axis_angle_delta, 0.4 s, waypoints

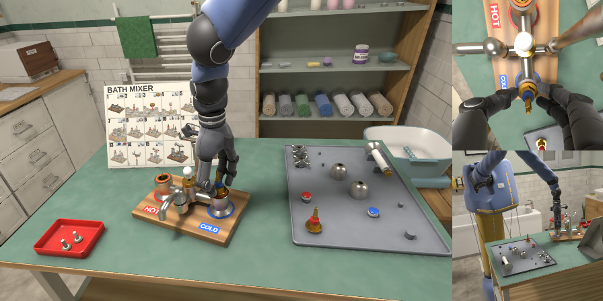R 728 -19 115, 1 1 -100, 59 -81 0, 34, tips 0 -29 176, 15 27 178, -15 28 178. Base. Camera 227 148 552, 78 -31 -54, -40 -92 -6

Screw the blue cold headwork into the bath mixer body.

position: 0.0 -0.2 -0.1; rotation: 0.72 0.11 -0.69 0.2; gripper: 2.8; thumb: 0.0 0.5 0.0; index: 0.0 -0.6 0.0; middle: 0.0 -0.7 0.0
base: 0.0 0.0 0.0
